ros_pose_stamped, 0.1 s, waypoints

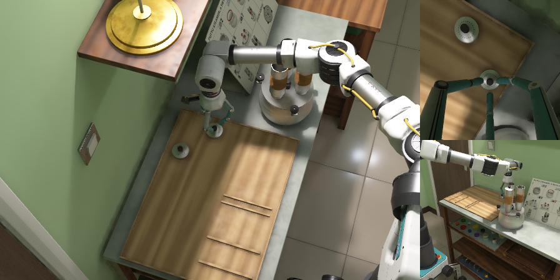R 613 -410 66, 0 0 -100, -6 -100 0, 32, tips 0 -23 199, 20 11 199, -19 11 200. Base. Camera 277 490 1747, 17 -44 -88, -96 -29 -4
pose: {position: {x: 0.6134, y: -0.4100, z: 0.0657}, orientation: {x: 0.999, y: -0.032, z: 0.000, w: 0.001}}
gripper: {position: 0.0321}
thumb: {thumb_x: 0.0000, thumb_y: -0.0229, thumb_z: 0.1991}
index: {index_x: 0.0198, index_y: 0.0111, index_z: 0.1991}
middle: {middle_x: -0.0190, middle_y: 0.0109, middle_z: 0.1999}
base: {forward: 0.0000, left: 0.0000, turn_left: 0.000}

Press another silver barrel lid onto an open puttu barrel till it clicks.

pose: {position: {x: 0.6127, y: -0.4094, z: 0.0511}, orientation: {x: 0.999, y: -0.032, z: 0.000, w: 0.001}}
index: {index_x: 0.0195, index_y: 0.0111, index_z: 0.1990}
middle: {middle_x: -0.0191, middle_y: 0.0109, middle_z: 0.1998}
base: {forward: -0.0001, left: 0.0005, turn_left: 0.000}
